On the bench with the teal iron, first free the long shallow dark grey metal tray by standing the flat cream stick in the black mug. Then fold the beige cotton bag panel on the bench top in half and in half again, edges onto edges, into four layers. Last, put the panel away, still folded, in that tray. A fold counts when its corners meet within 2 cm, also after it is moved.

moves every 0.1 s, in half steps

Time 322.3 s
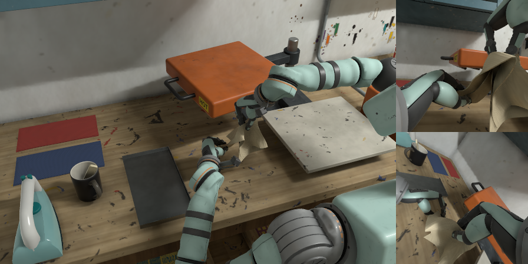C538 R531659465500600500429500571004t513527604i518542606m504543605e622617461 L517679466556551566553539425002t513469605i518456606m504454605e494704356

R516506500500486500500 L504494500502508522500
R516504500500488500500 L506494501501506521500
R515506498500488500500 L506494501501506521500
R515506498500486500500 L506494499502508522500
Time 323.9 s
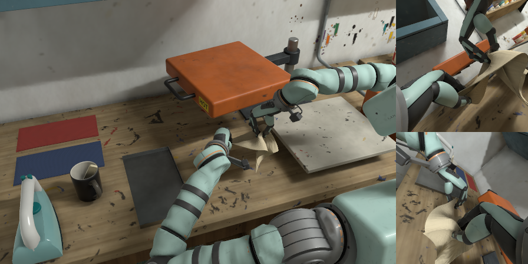C538 R543666465500600500407500536004t513527604i518543606m504543605e638626471 L521676464526580554502556417002t513469605i518456606m504454605e479682360

R516506500500486500500 L513490494496508521500
R516506500500486500500 L513490494496506521500
R516504500500486500500 L513490494495506522500
R515504498500488500500 L512490493495508519500
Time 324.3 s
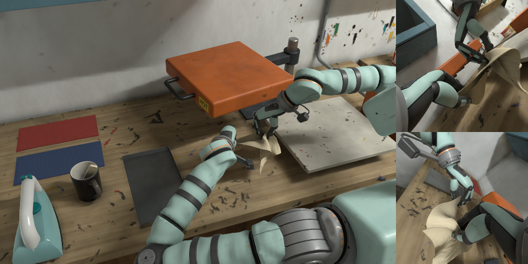C538 R546668465500600500403500525004t513526604i518543606m504543605e642628472 L523675463515585551489553416002t513469605i518456606m504454605e476675363

R513504499500490500500 L512492493495506515500
L507494496498504508500
hold
L502496499
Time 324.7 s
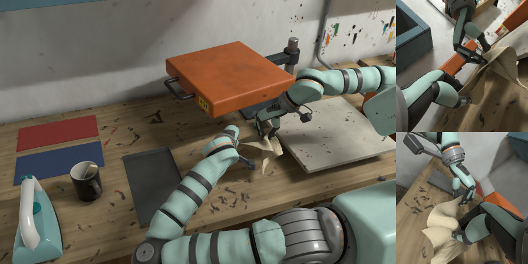C538 R547669465500600500402500521004t513526604i518543606m504543605e643629473 L524674463511587549482550415002t513469605i518456606m504454605e475672364

hold
hold
hold
hold
